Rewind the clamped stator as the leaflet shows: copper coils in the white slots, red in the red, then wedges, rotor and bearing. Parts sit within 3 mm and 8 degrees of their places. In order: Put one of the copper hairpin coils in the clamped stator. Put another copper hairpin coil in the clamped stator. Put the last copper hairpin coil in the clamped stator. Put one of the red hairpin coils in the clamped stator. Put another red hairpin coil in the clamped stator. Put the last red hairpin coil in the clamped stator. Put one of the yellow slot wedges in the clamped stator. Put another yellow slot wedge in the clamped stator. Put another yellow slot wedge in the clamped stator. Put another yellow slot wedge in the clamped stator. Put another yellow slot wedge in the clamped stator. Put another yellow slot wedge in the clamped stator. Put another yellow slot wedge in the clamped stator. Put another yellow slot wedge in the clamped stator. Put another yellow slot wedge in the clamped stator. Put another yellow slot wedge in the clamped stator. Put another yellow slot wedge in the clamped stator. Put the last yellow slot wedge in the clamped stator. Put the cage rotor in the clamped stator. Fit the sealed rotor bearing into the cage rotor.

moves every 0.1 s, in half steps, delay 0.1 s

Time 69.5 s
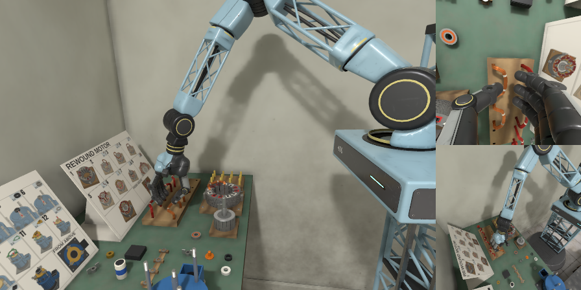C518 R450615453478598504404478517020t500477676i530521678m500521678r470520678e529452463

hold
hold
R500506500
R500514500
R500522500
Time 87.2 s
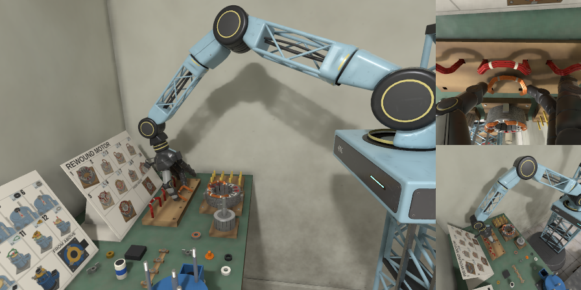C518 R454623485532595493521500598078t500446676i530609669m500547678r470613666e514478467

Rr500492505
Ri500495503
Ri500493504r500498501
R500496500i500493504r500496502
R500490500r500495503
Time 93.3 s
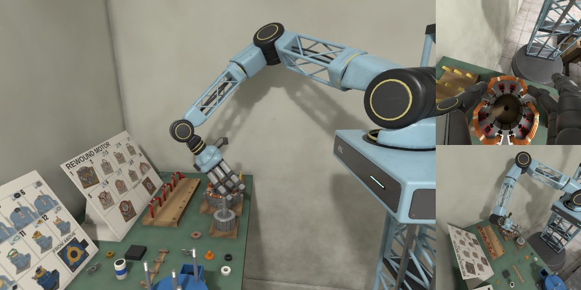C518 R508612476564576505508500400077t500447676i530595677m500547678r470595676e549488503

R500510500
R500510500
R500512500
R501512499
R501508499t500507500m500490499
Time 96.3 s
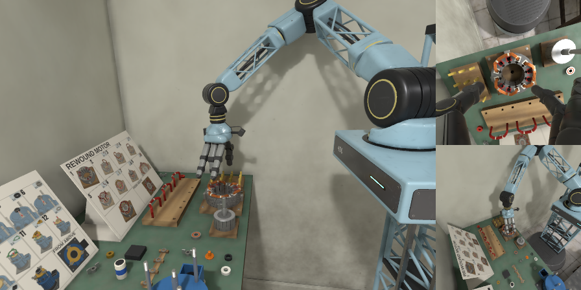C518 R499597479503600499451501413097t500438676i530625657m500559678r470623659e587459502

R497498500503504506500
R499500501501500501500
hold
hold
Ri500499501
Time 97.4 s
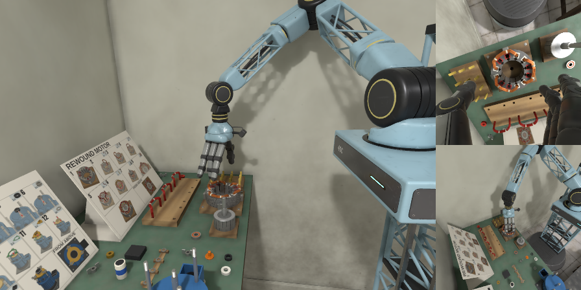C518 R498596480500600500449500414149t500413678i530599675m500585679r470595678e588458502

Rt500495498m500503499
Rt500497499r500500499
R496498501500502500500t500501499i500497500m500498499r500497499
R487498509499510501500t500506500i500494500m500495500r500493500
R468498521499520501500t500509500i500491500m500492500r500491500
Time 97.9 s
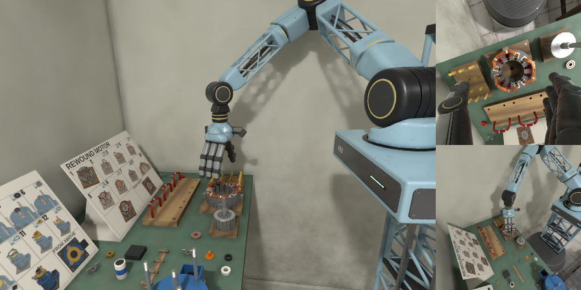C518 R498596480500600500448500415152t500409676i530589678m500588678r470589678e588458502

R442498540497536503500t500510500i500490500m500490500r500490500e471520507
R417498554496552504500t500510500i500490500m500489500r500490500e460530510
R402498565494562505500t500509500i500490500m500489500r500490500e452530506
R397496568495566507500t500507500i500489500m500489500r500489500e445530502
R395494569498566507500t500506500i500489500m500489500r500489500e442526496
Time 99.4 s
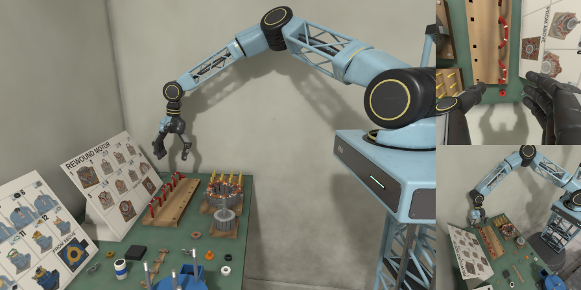C518 R443596516486599502402486517070t500445676i530540678m500539678r470540679e555475500

R500508500t500511500i500488500m500488500r500488500e499502501
R500510500t500512500i500488500m500488500r500488500e499504501
R500510500t500512500i500494500m500495500r500494500e499506501
R500508500t500512500i500494500m500495500r500494500e499506501
R500508500t500512500i500496500m500497500r500495500e499506501
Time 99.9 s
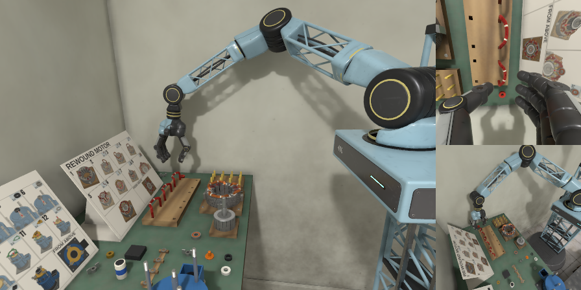C518 R443598515486599502402486517042t500459676i530525678m500524678r470525679e554476501

R500510500t500513500e497504500
R500510500t500505500m500499500r500498500e496504501
R500510500t500504499i500497499m500497499r500497499e497506503
R503510500t500502500i500499500m500499500r500500499e500506503
R503510500t500505500e499506501
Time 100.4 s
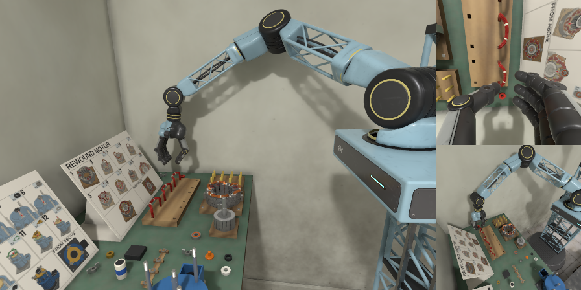C518 R443601515486599502402486517025t500472676i530520678m500521678r470520678e554478501

R500508500t500504499i500499500m500499500r500499500e497504500
R500510500t500501500i500501500m500501500r500501500e496506501
R500510500t500502500m500501500e496506501
R500510500i500501500m500501500e497504500
R499508499e497504500
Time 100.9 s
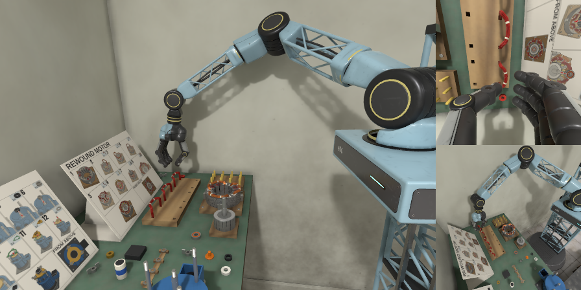C518 R443604516486599502402486517022t500476676i530521678m500521678r470520678e553479501

R499508499e499506501
R500508500e500506503
R501510499e499504501
R501510499e499504501
R500510500e497504500
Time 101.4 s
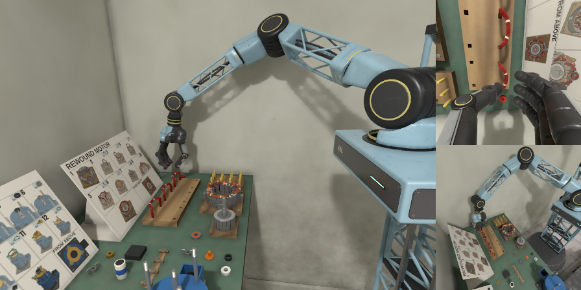C518 R443606515486599502402486517021t500477676i530521678m500521678r470521678e553480502

R500510500e496506501
R500510500e499506501
R500510500e499506501
R500510500e497506500
R501510499e496506501
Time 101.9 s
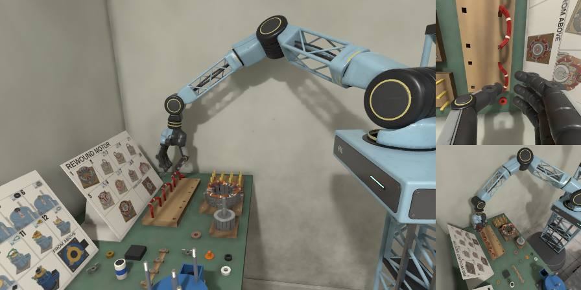C518 R443609516486599502402486517021t500477676i530521678m500521678r470521678e552482502

R501508499e500506503
R500508500
R500510500
R500508500
R500504500
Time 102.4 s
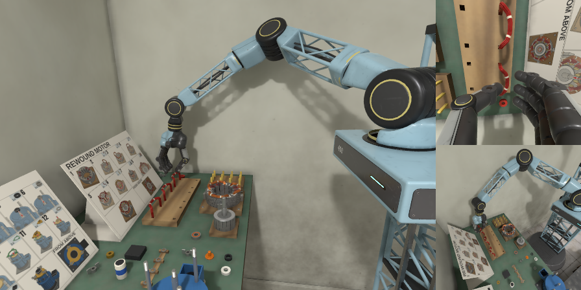C518 R443612516486599502402486517021t500477676i530521678m500521678r470521678e551483502

R500502500
hold
hold
hold
R499506499
R499512499
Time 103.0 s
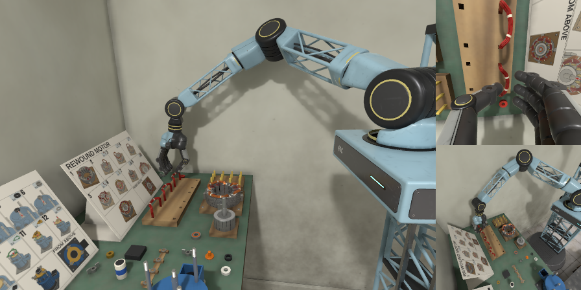C518 R443612516486599502402486517021t500477676i530521678m500521678r470521678e551484502

R499520499501500499500
R500524500t500502500i500498500m500498500r500499500
R499522499t500505500i500495500m500495500r500496500
R500514503i500495500
R500506503t500505500i500494500m500495500r500496500
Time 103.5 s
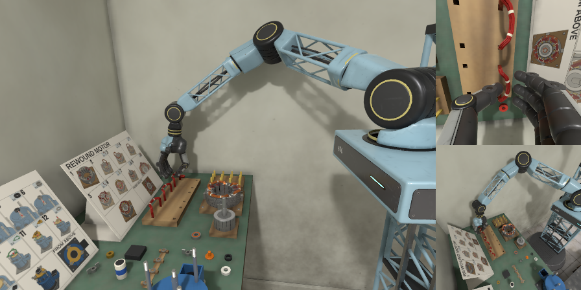C518 R443618515487599502402486517016t500479676i530518678m500518678r470519678e549487502

R500504500t500505500i500494500m500495500r500496500
Rt500505500i500494500m500495500r500496500
Rt500505500i500494500m500495500r500496500
Rt500499500i500494500m500499500r500496501
Rm500500499r500496500
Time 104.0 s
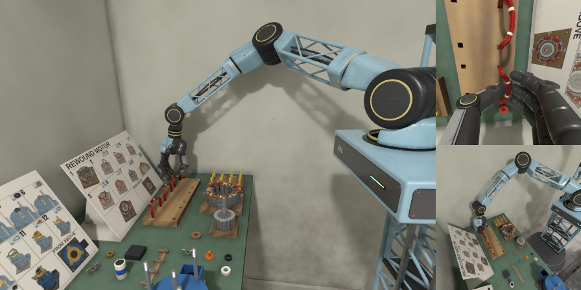C518 R443618516487599503402486517006t500485676i530510678m500514679r470513678e549487502

Rt500499499r500495500
Rt500502499i500499499m500498499r500499499
Rt500507498i500497499m500496499r500499499
Rt500508498m500495499r500499499
R501498501500498500500t500506498i500497499
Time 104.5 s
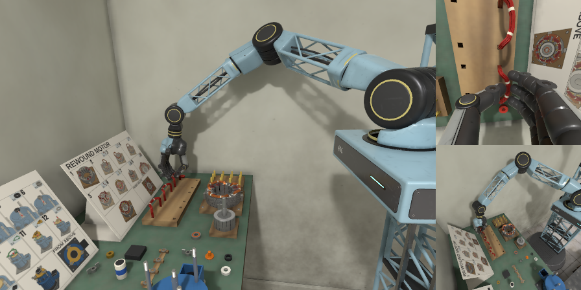C518 R443618516487599503402486517006t500484676i530507678m500514678r470510677e549487502

Rt500506497i500496498m500495498
Rt500507497m500494498r500498499
R500500500t500508497i500495498m500493498
Rt500509497i500495498r500497499
R500496500t500511496i500494497m500492497
R500482500
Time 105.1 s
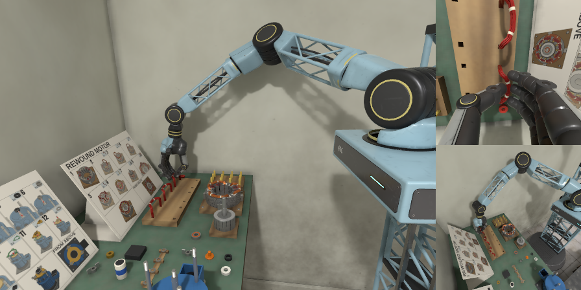C518 R443618516487599503402486516004t500485676i530506678m500513678r470508677e549487502

R500464500r500497499e514484501
R501432499e523466498
R506412492
R524416473500496500500
R544440454499492501500
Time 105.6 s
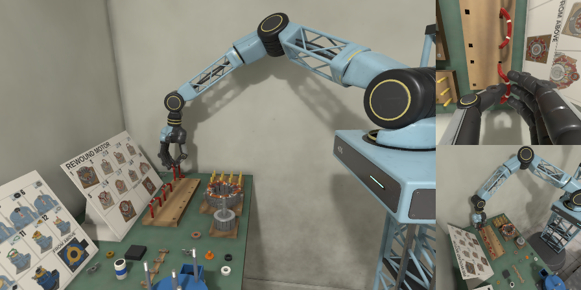C518 R444603515486599503402486516004t500486676i530506677m500513678r470508677e553479501

R569468436499488501500e555438495
R586490419499484499500e556440493
R593500409499482499500e551442488
R593500409500484500500e549442482
R595500411500484500500e545444478
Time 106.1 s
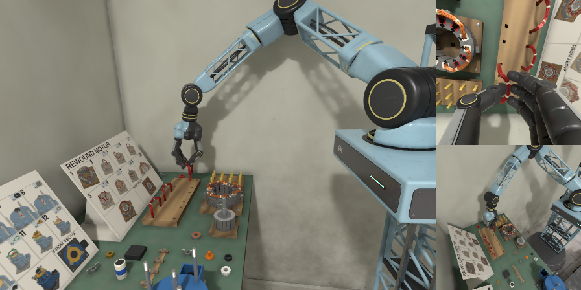C518 R464597495485599502401485503004t500486676i530506677m500513678r470508677e566462498

R592500411499484499500i500496499m500491497e538448476
R580504421499486499500e529458479
R565510438499488499500
R540514464
R516512482
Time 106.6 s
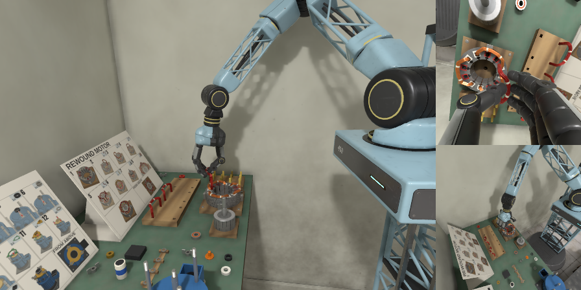C518 R485599475485599501402485491004t500486676i530506678m500513678r470508677e574447490

R503508494
R501504499499498499500
hold
hold
hold
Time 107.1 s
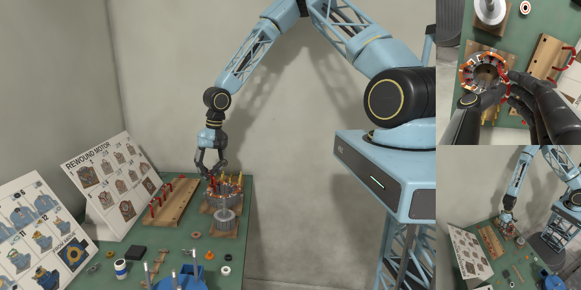C518 R486600474485599500402485490004t500486676i530506678m500513678r470508677e574448491

R500500500500504500500
R500504500500506500500
R499508499
R500510500
R500510500
R500510500
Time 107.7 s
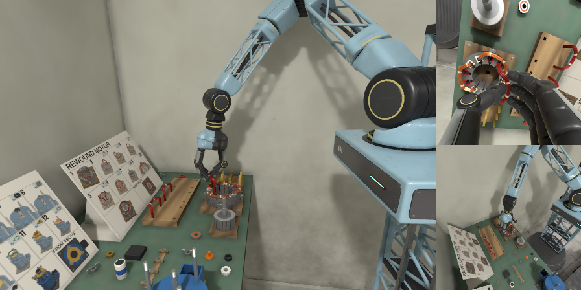C518 R486602474485599500401485493004t500486676i530506678m500513678r470508677e572449491

R500512500
R500512500
R500510500
R500510500
R501512499
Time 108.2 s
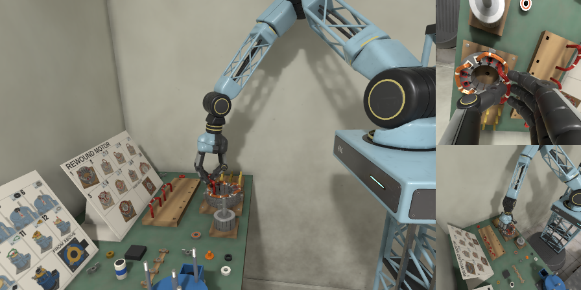C518 R486605474485599500401485493004t500486676i530506678m500513678r470508677e570450491

R501512499
R500510500t500510496m500490496r500496498
R500510500
R500512500
R500512500e494510505
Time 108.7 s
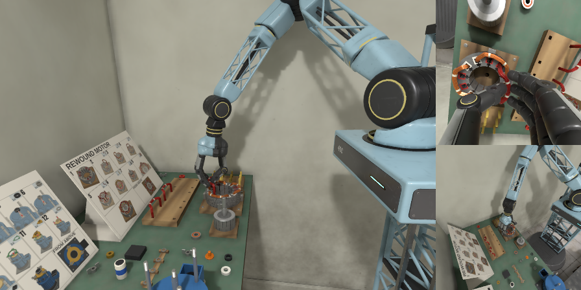C518 R486608474485599500401485493004t500485676i530506678m500513678r470508677e568452492

R500510500e498510507
R500510500
R500510500
R499510499
R500512500m500491496
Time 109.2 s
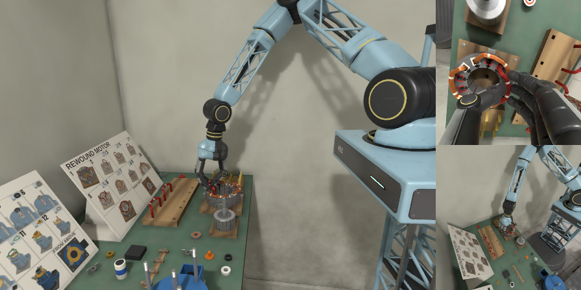C518 R486611474485599500401485493004t500485676i530506678m500513678r470508677e567454493

R501510499t500505498i500498499m500496498r500498499
Rt500499500i500501500m500500501r500501500
Rm500501500
R500498500t500499500i500501500r500501500
Ri500501500m500501500r500501500
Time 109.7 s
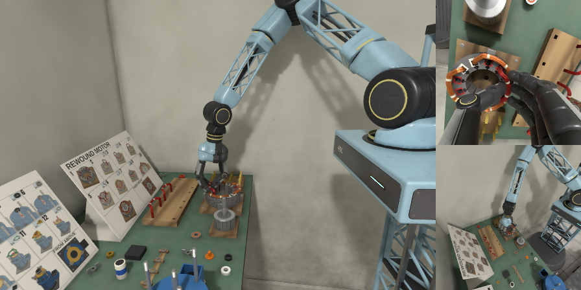C518 R486613474485599500401485493007t500484676i530507678m500514679r470509677e566454493

Rt500499500i500502500m500502500r500502500
Rt500495500i500506500m500505500r500506500
Rt500492500i500511500m500507500r500509501
Rt500494500i500511500r500509501
Rt500497500m500502500
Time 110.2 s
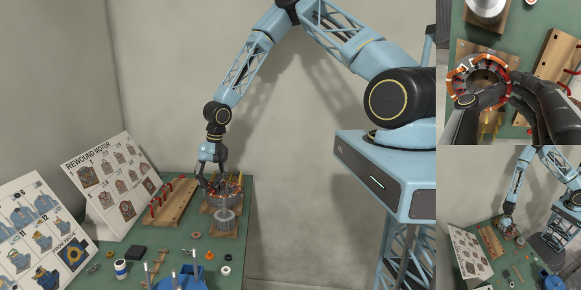C518 R486613474485599500401485493015t500480676i530512678m500518679r470514677e566454493

hold
Rm500499499r500502500
hold
hold
R497488500
R489476497500502500500
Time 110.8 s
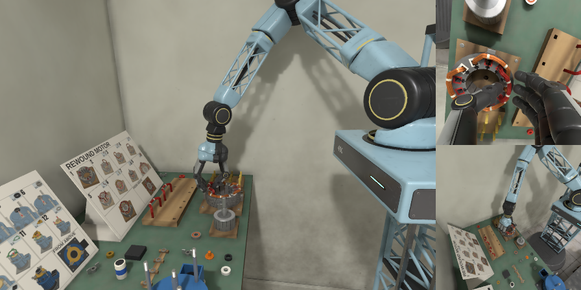C518 R486612474485599500401485493020t500477676i530520678m500520678r470521678e566454493

R468468489500506500500
R442470478500508500500e475500490
R412482469500510500500
R394496464499514499500
R384504459499514499500e415538478
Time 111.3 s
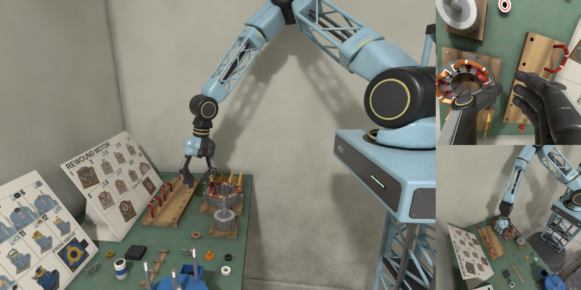C518 R471606469485599501401485500020t500477676i530520678m500520678r470521678e561454490

R384504460500514500500e416540477
R387504462499516501500e418540472
R388504461499516501500e419540468
R404512466501512501500e429540470
R426518476501508501500
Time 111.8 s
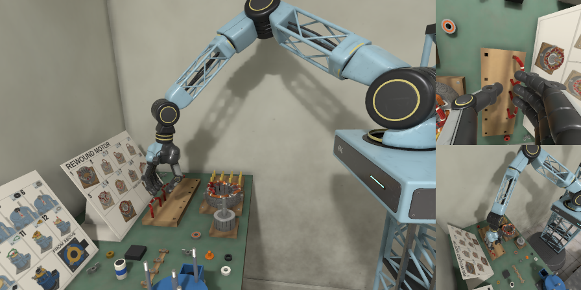C518 R439608458487599501402487515020t500477676i530520678m500520678r470521678e535467482

R458520487501506501500
R482518495
hold
hold
hold
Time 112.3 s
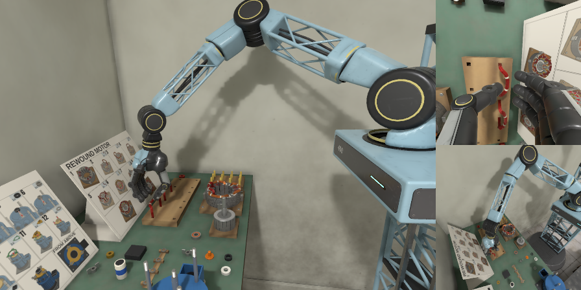C518 R433612456487599502402487517020t500477676i530520678m500520678r470521678e529471480

R500500500
R500502500
R500506500
R500510500
R500520500
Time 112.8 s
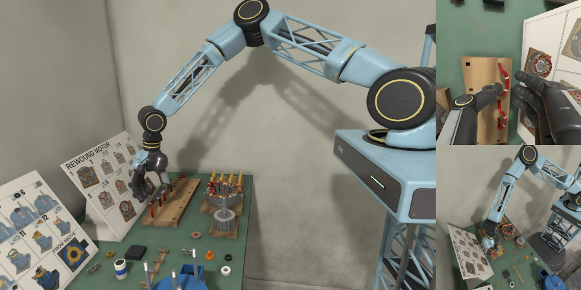C518 R433613456486599502402486517020t500477676i530520678m500520678r470521678e529472480

R500526500t500503500i500498500m500499500r500499500
R500524500t500506500i500494500m500495500r500496500
R500516500
R500508500t500506499i500494499m500495500r500496500
R500504500t500506499i500494499m500495500r500495500
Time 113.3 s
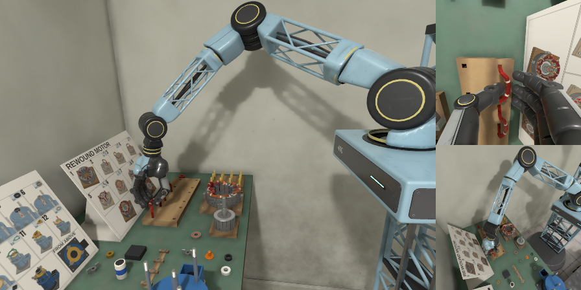C518 R433618457486599502402486517010t500482676i530515678m500516678r470517678e527474480

Rt500506500i500495500m500495500
Rt500500501i500496500m500499500r500495500
Rt500499500i500496500r500495500
Ri500496500m500500499r500495500
Rr500495500
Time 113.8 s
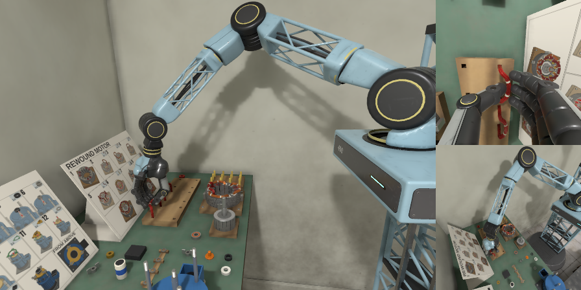C518 R433618457486599502402486517007t500484676i530509678m500515678r470511678e527474480

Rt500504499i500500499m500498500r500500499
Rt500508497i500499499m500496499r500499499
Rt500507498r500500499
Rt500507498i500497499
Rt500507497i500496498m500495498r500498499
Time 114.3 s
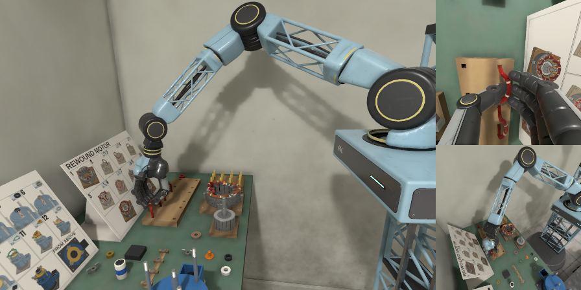C518 R433618457486599502402486517005t500486676i530508678m500514678r470509677e527475480

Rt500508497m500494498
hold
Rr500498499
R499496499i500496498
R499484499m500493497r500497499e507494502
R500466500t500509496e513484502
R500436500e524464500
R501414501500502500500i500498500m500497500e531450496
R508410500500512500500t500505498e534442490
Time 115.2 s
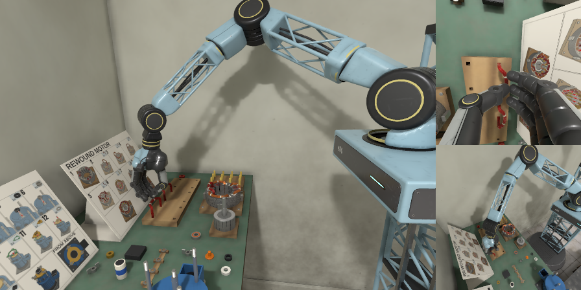C518 R433609457486599502402486517000t500491674i530505676m500511677r470506676e529470480

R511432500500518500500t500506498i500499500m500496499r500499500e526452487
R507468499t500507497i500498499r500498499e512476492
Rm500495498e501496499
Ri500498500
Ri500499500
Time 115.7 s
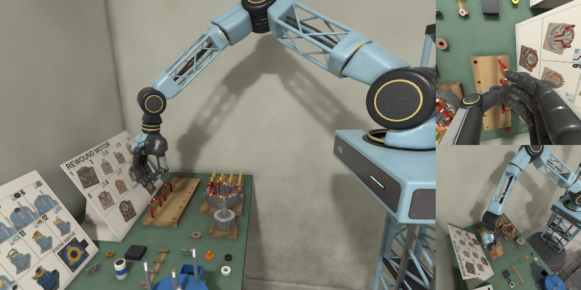C518 R434597457486599504404486525000t500492673i530503675m500511677r470505675e535461478

R500506500500498500500t500499499i500505501m500499499r500505501
R497520500500496500500t500489501i500513502m500506500r500512502
R497536500500494500500t500485502i500517502m500510500r500515502
R496546498500492500500i500514502m500509501r500512502
R496552498500492500500m500505501e481538509
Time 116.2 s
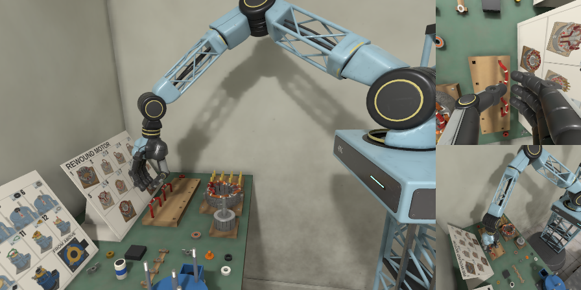C518 R434604457486599503403486521015t500481675i530517678m500519677r470518677e532465478

R496548501500492500500
R497536500500494500500
R497518500
R499508499
hold
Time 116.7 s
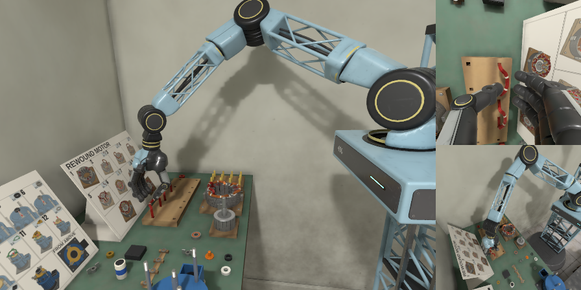C518 R433612457486599502402486517020t500477676i530520678m500521678r470520678e529471480

hold
hold
R500504500
R500512500
R500522500500498500500
R500526500t500501500i500498500m500498500r500498500
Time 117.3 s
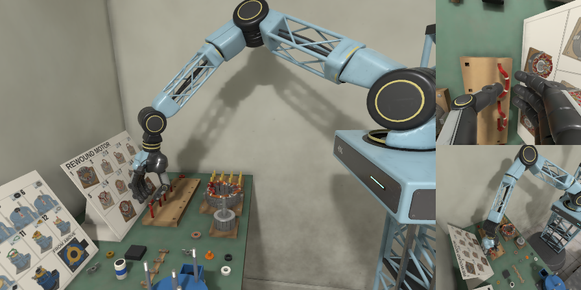C518 R433615457486599502402486517020t500477676i530520678m500521678r470520678e528472480

R500522500t500504500i500495500m500495500r500495500
R499516499m500495500
R499508499t500504500i500494500m500495500r500495500
R500504500t500504500i500494500m500495500r500495500
Rt500504501i500494500m500495500r500495500
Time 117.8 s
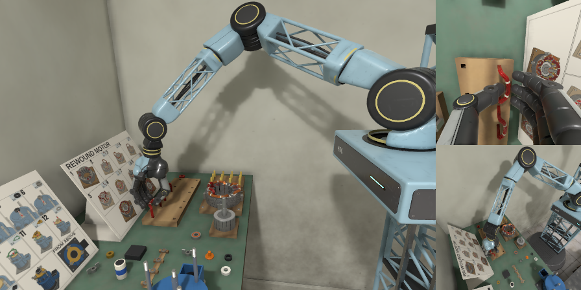C518 R433618457486599502402486516010t500482675i530514678m500515678r470514678e527475479

Rt500504501i500494500m500495500r500495500
Rt500499500i500494500m500499500r500495500
Rt500502499i500499499m500498499r500499499
Rt500506497i500498498m500495498r500498499
Rt500511496i500497498m500493498r500497498
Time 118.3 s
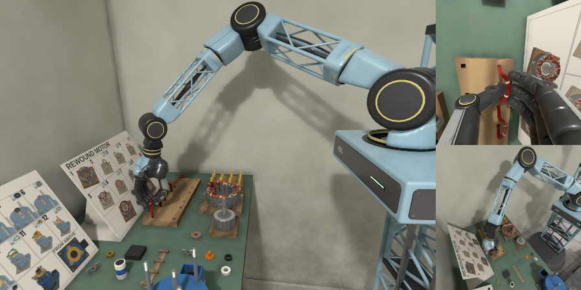C518 R433618457486599502402486516006t500483676i530508678m500513679r470509677e527475479

R500498500t500512495i500496498m500493497r500496498
R500486500m500492497e506496503
R500466500m500491497e511486503
R500436500t500510496i500496498e523466501
R501410499500502500500e531450496
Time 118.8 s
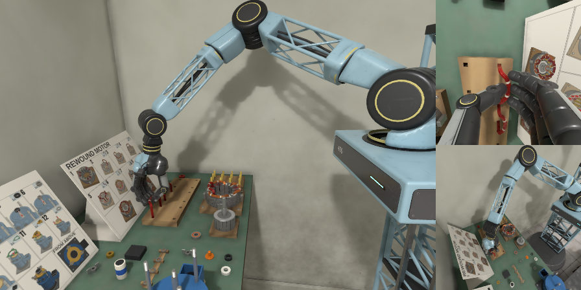C518 R433614457486599502402486516004t500486675i530507677m500513679r470508677e528473480

R508406500500512500500e533442489
R517420501500526500500e529440481
R528448501500546500500
R542474502499566499500
R551490502499578499500e504446451
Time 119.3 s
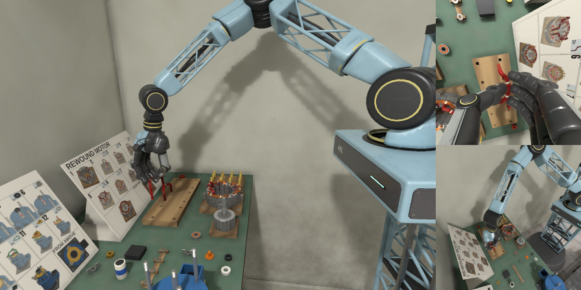C518 R439594457487599507413486547004t500486675i530507677m500513679r470508677e536454473

R552496504501582499500e501450448
R554498505501584499500e498456448
R554500505501584499500e497460449
R555500504501586499500e496466452
R556498505501590499500e498470456
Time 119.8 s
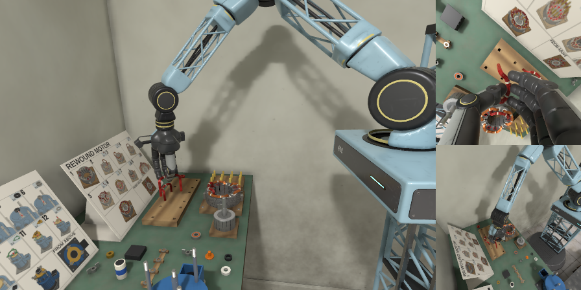C518 R452594458495599514463485592004t500486675i530507677m500513679r470508677e536444462

R558498507500594500500e500472459
R561500507500596500500e500476465
R561500507500596497500e503480470
R559498508500594497500e504482475
R559498508500594497500e507484480
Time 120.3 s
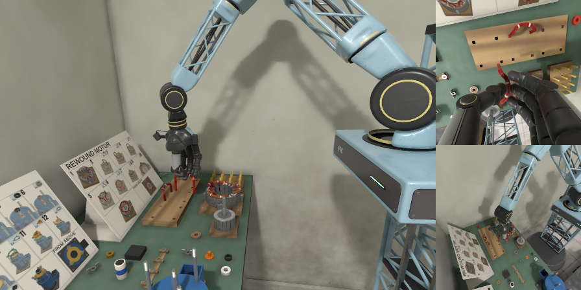C518 R468594460507599513546485587004t500486675i530507677m500513679r470508677e537437452

R560500510501596499500e509484486
R562500508500596497500i500497499m500490496
R562500508499594499500
R558498510499590499500e519484497
R552498509500578497500e514486492
